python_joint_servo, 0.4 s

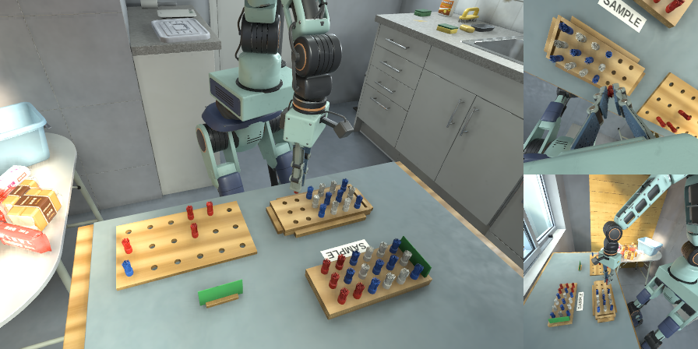R joints 39 23 21 117 -13 41 -40, 424 -155 102, 1 -1 -100, 50 -87 1, 13. Torso joints 350. Base. Camera 828 -549 563, -63 46 -63, 56 83 4
arm.servo_j([0.686, 0.408, 0.369, 2.045, -0.228, 0.718, -0.697])
arm.gripper.move(0.013)
torso.move(0.350)
base.move(0.000, 0.000, 0.000)

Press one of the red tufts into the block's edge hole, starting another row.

arm.servo_j([0.658, 0.452, 0.351, 2.072, -0.252, 0.654, -0.661])
arm.gripper.move(0.000)
